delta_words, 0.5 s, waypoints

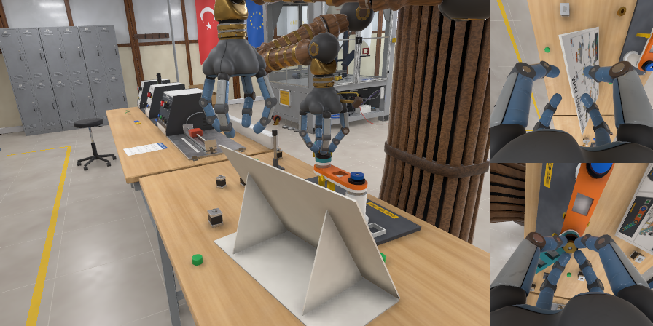R 218 300 967, 1 100 1, -100 1 5, 25, tips 0 -25 179, 21 1 179, 0 20 178, -22 6 179. L -24 164 728, 0 100 0, 37 0 93, 70, tips 0 45 179, 45 0 179, 0 -45 178, -45 0 179. Base. Camera 491, -2 33 94, 100 6 0

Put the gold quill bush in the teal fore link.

R left 43 up 34 near 3 cw 7 open 21t500491499i512500500m500513500r488496499 L right 0 close 1t500500499i500500500m500500500r500500500 B500500500
